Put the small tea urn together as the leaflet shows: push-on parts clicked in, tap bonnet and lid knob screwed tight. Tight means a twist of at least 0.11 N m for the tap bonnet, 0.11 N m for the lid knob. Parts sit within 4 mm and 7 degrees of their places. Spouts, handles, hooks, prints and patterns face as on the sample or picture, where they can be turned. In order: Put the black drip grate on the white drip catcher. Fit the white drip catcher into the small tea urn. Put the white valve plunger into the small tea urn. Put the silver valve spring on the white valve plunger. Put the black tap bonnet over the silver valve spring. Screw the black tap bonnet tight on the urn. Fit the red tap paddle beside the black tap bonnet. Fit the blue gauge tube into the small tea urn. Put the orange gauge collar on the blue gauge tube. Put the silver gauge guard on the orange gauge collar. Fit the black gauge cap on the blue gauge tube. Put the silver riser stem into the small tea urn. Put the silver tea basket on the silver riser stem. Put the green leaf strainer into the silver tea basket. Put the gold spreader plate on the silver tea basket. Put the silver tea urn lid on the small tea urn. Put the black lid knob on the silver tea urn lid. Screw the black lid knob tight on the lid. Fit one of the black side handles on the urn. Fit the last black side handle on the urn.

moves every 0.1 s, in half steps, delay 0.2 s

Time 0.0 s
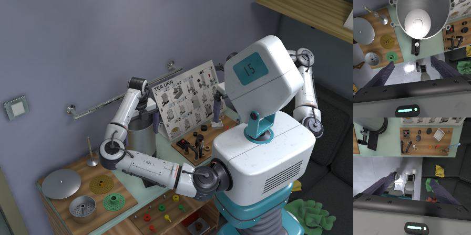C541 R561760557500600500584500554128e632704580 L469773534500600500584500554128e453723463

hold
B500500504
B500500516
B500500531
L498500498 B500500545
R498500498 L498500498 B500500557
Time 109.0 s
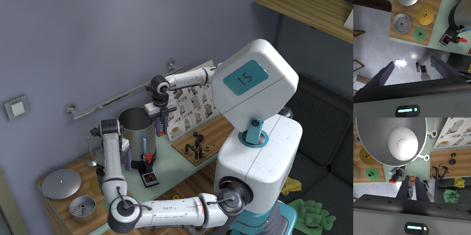C541 R486785553501600500589499546022e556726586 L451773475500600500550500586128e469722404

R442506479502510502500
R473522493502508502500
R492518501
hold
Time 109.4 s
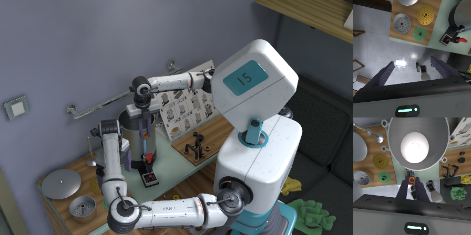C541 R471783547501600500592499539022e542724570 L450773475500600500550500586128e469722404

hold
hold
R500502502
hold
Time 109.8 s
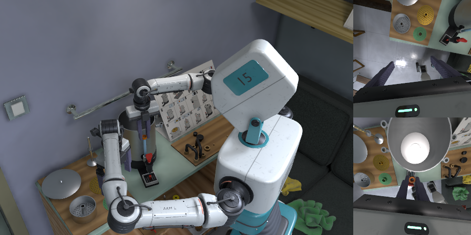C541 R470784547501600500593499538022e541725570 L451773475500600500550500586128e469722404

hold
hold
R502506500
R502512502
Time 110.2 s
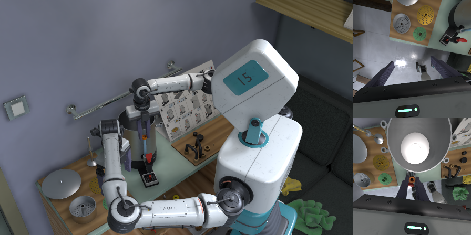C541 R470785547501600500592499538022e541725570 L451773475500600500550500586128e469722404

R502512502
R500510500
R500510500
R500510500
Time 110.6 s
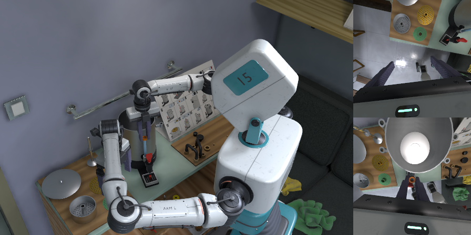C541 R471787548501600500593499538022e541726571 L451773475500600500550500586128e469722404

hold
hold
hold
R500516500
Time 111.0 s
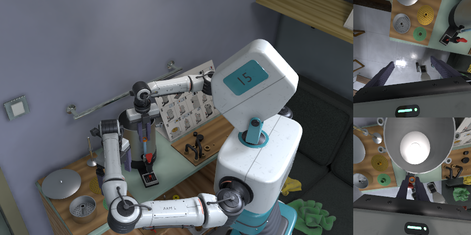C541 R471789548501600500592499538022e541727571 L451773475500600500550500586128e469722404

R500536500
R500562500
R500580500
R500584500
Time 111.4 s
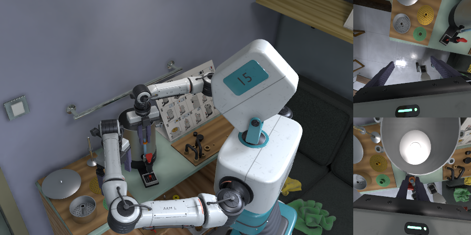C541 R471794548501600500593499538022e541729571 L451773475500600500550500586128e469722404

R500576500
R500556500
R500532500500500500511
R500514500
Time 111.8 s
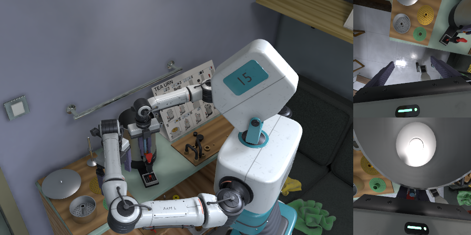C541 R471811548501600500593499538022e541738571 L451773475500600500550500586128e469722404

hold
hold
hold
hold
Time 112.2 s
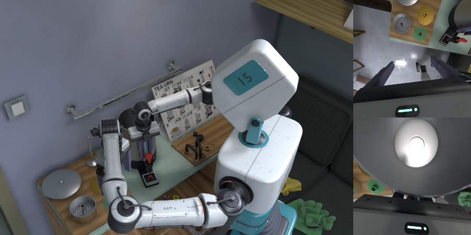C541 R471814548501600500593499538033e541740571 L451773475500600500550500586128e469722404

R500484500
R500462500
R498436500
R498418498
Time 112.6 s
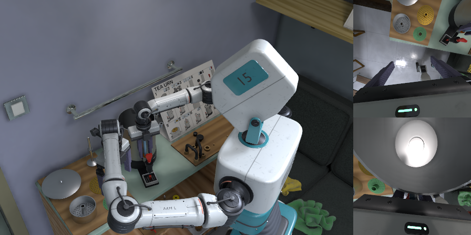C541 R471812548501600500593499538033e541739571 L451773475500600500550500586128e469722404

R500410500
R502408500
R502404502
R507398507
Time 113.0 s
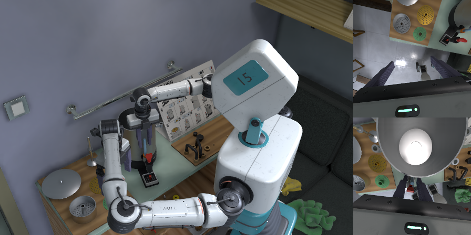C541 R471794548501600500593499538033e541731571 L451773475500600500550500586128e469722404

R525398523500500500500
R547406544
R571440563
R586478577
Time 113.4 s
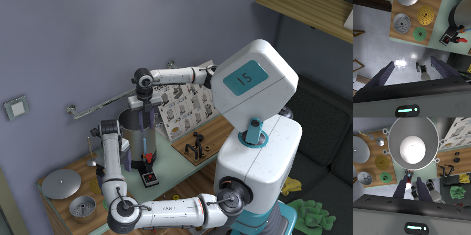C541 R474772551500600500593500538033e543720572 L451773475500600500550500586128e469722404

R591510581
R593528581498500498504
R593540579
R594546575e601526552
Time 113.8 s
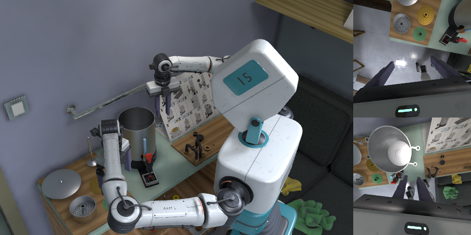C541 R493768568500600500592500538033e560719587 L451773475500600500550500586128e469722404

R594546572
R595544570
R597546568
R599544564
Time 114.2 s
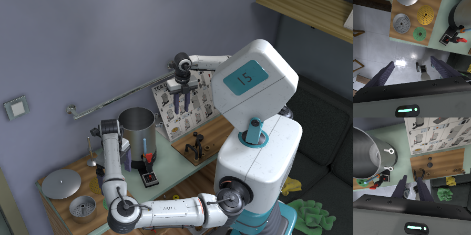C541 R514777584500600500592500538037e583725599 L451773475500600500550500586128e468722404

R602544558
R604544557
R605544553
R607544551
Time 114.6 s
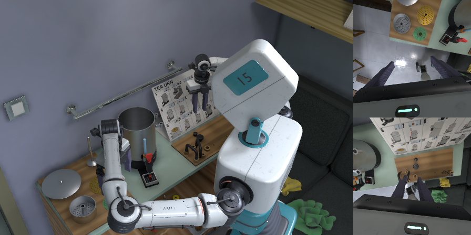C541 R536787598500600500592500538037e607731603 L451773475500600500550500586128e468722404

R607544549
R609544547
R607548545
R604554542
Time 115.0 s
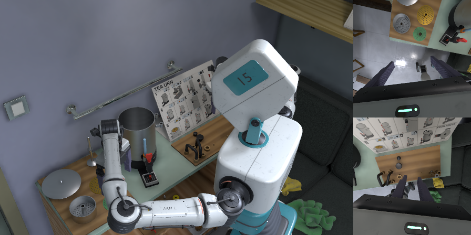C541 R559797609500600500592500538037e630735598 L451773475500600500550500586128e468722404

R596560540e565502461
R581562534e550506466 Le500500500
R550554522502498500500
R519540510
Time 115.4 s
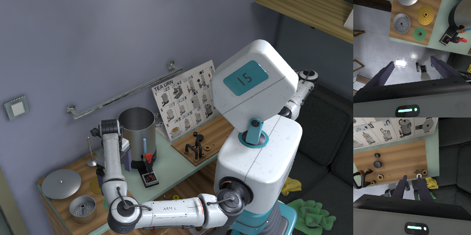C541 R581810618501600499592500538037e648735589 L451773475500600500550500586128e469722404

R504524502
R500508500
hold
hold
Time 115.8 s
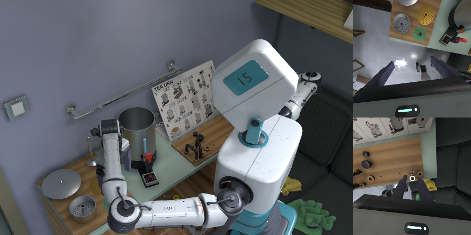C541 R586817620500600500592500539037e652736586 L451773475500600500550500586128e469722404

hold
hold
hold
R500510500498502500500
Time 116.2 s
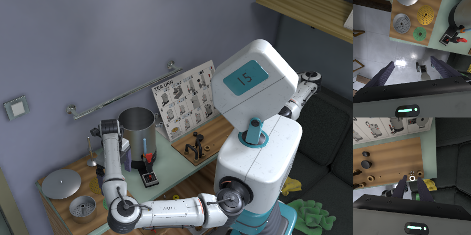C541 R586817620500600500592500539037e652736586 L451773475500600500550500586128e469722404

R502524500
R502540500
R502548500
R500540500
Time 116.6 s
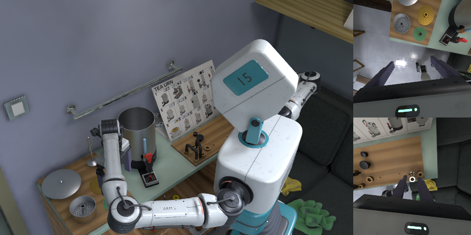C541 R586821620500600499592500538037e651736587 L451773475500600500550500586128e469722404

R500526498
hold
R500502500
hold
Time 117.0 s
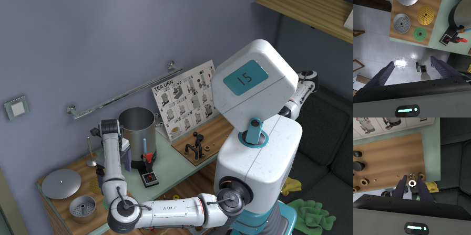C541 R586828620501600499592500538037e649736588 L451773475500600500550500586128e469722404

R500500500500500500473
hold
hold
hold
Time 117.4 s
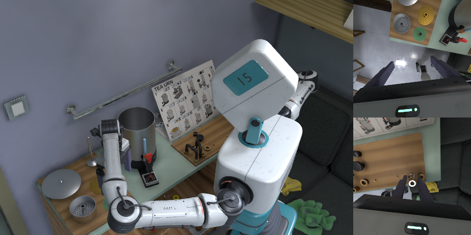C541 R586828620500600499592500538037e649736588 L451773475500600500550500586128e469722404

hold
hold
hold
hold
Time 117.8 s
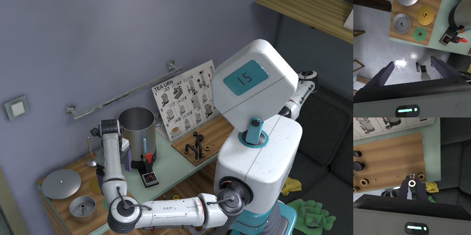C541 R586828620500600499592500538020e649736588 L451773475500600500550500586128e469722404

R500484500
R500462500
R496432498
R493406495
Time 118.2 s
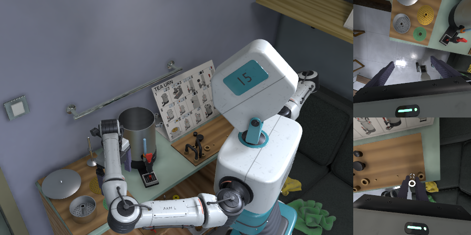C541 R586826620501600499592500538020e649736588 L451773475500600500550500586128e469722404

R482392484
R467390470
R449400456500500500500
R434414444
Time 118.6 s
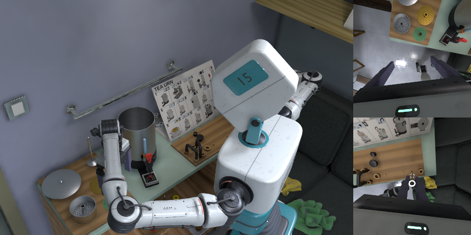C541 R583805617500600500592500538020e652735586 L451773475500600500550500586128e469722404

R423432433
R416448426
R411462421
R407470421e403486537
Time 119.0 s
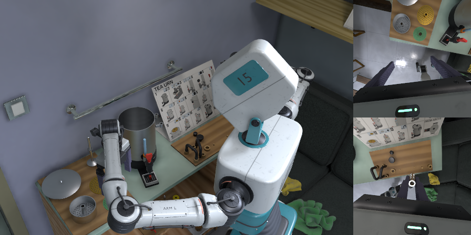C541 R568787604500600500593500538020e643735592 L451773475500600500550500586128e469722404

R404474422e396478532
R402476424e388478525
R400478426e382476514
R397478432
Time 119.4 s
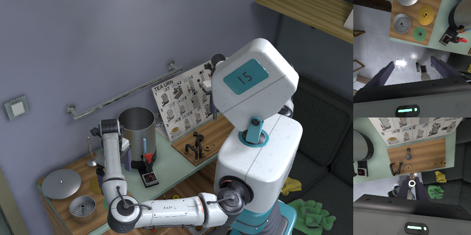C541 R548781587501600500592499538020e622732600 L451773475500600500550500586128e468721404

R397474435
R395476437
R392476441
R390476445
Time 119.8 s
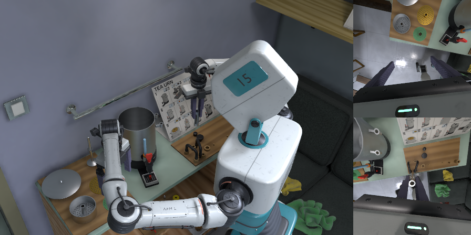C541 R525775572501600500593499538020e595727602 L451773475500600500550500586128e469722404

R387476448
R385478450
R385480452
R387486454
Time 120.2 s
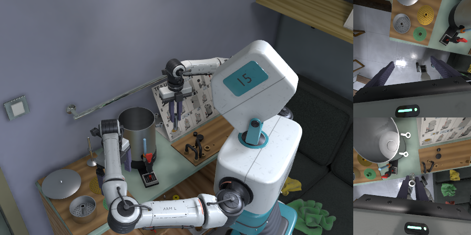C541 R501770560501600499593499538020e569722593 L451773475500600500550500586128e469722404

R390496457
R400508462502500502500
R432520476
R469528490
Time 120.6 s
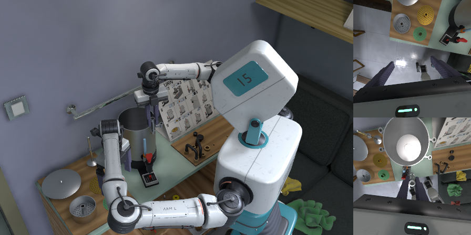C541 R477768549501600499593499538020e548719576 L451773475500600500550500586128e469722404

R490520501
hold
hold
hold
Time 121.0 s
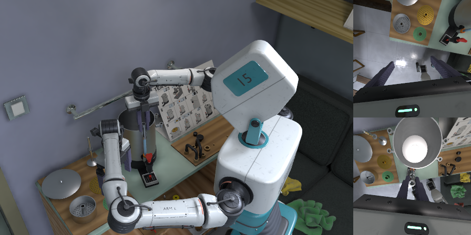C541 R470772547500600500593500538020e541720568 L451773475500600500550500586128e469722404

hold
hold
hold
R502508502
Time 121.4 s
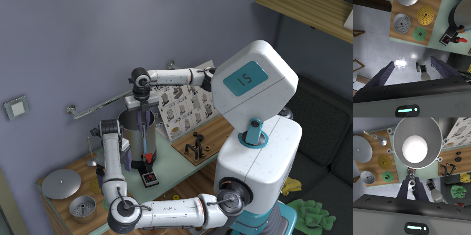C541 R470772547500600500593500538020e541720568 L451773475500600500550500586128e469722404

R502512504
R502512504
R500510502
R500512500
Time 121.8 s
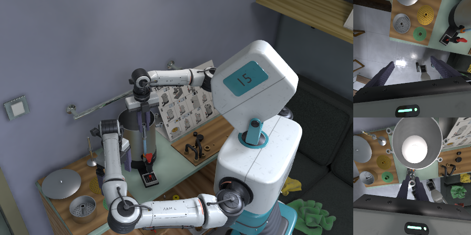C541 R471774548500600500593500538020e541721568 L451773475500600500550500586128e469722404

R500510498
R500506500
hold
hold
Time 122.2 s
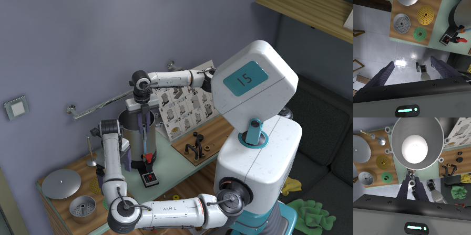C541 R471776548500600500593500538020e541722569 L451773475500600500550500586128e469722404

R500514500
R500534500
R500556500
R500572500
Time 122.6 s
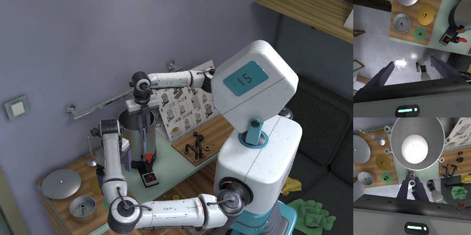C541 R471778548500600500593500538020e541723569 L451773475500600500550500586128e469722404

R500578500
R502570500
R500550500
R500528500500500500511
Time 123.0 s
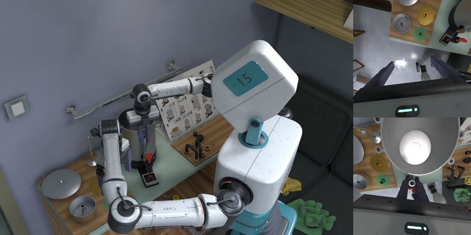C541 R471794548501600500593499538020e541730571 L451773475500600500550500586128e469722404

R500512500
hold
hold
hold
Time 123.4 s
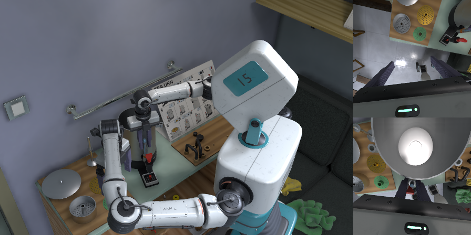C541 R471799548500600500593500538031e542734572 L451773475500600500550500586128e469722404

hold
R500484500
R500464500
R500440500
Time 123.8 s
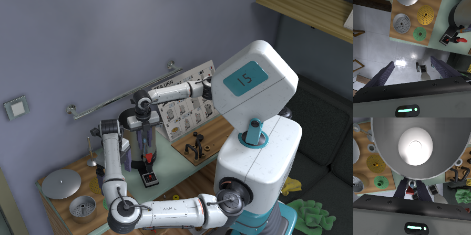C541 R471799548500600500593500538031e542734572 L451773475500600500550500586128e469722404

R502424500
R511410507e506448501
R528412517
R556448537
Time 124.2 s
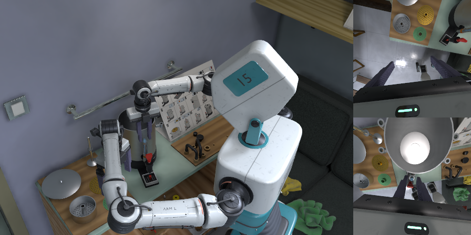C541 R471785548500600500593500538031e542728571 L451773475500600500550500586128e469722404

R580494552500500498507
R588530559
R588554557
R586566558
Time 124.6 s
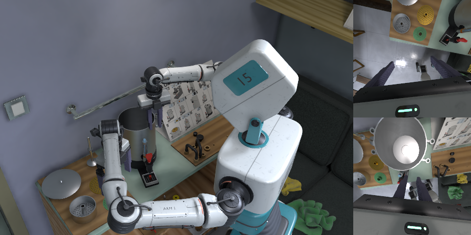C541 R484777557500600500593500538033e551722581 L451773475500600500550500586128e469722404

R581568564
R575568567
R570568571
R566566574500498500500
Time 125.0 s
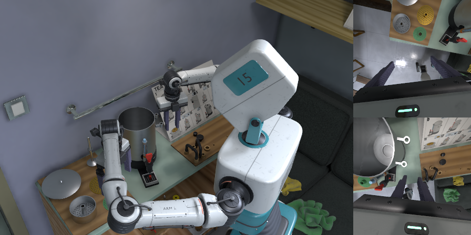C541 R503791570500600500593500538038e570730595 L451773475500600500550500586128e469722404

R561566580
R557566583
R552568585e557514509
R548570586
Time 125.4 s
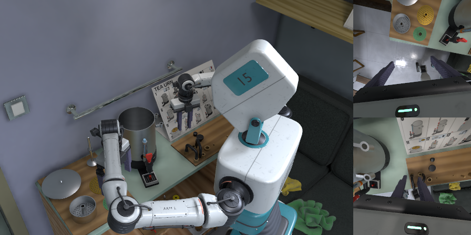C541 R517806587500600500592500539038e589737601 L451773475500600500550500586128e469722404

R545570584
R540576573
R533578558
R520562535
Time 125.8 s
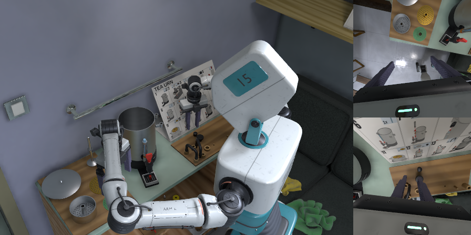C541 R527821605500600500592500539038e600741603 L451773475500600500550500586128e469722404

R507540513
R500520502
hold
R500500500500500500500
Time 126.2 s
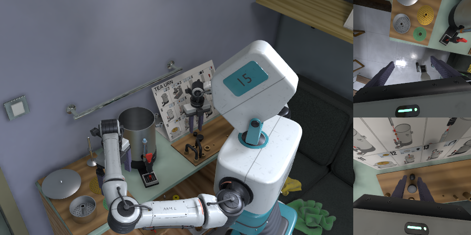C541 R531833611500600500592500539038e602745602 L451773475500600500550500586128e469722404

hold
hold
hold
hold
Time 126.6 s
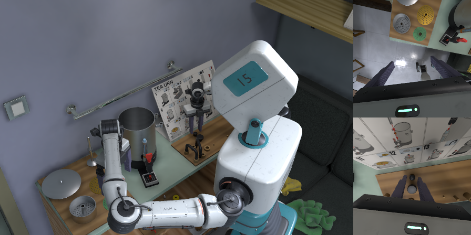C541 R531834612500600500592500539038e602745602 L451773475500600500550500586128e469722404

R500514500
R500528502
R500532502
R500526500
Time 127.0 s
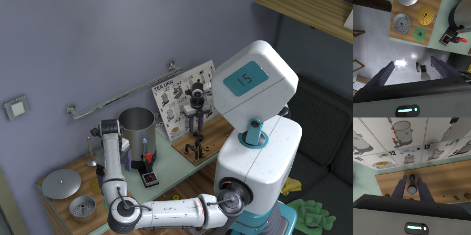C541 R531836612500600500592500539038e602746602 L451773475500600500550500586128e469722404

R500514498
hold
R500500500
R500500502500500500472
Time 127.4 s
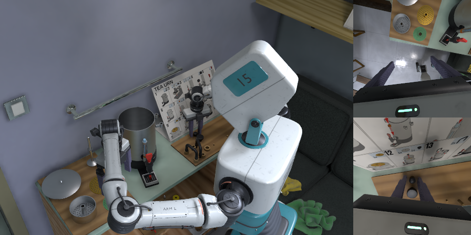C541 R531840612500600500592500539038e601748602 L451773475500600500550500586128e469722404

hold
R500500500
hold
hold
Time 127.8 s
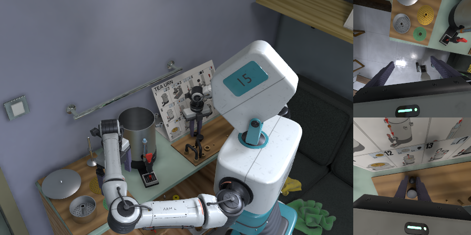C541 R531840612500600500592500539021e601748602 L451773475500600500550500586128e469722404

hold
hold
hold
R500484500
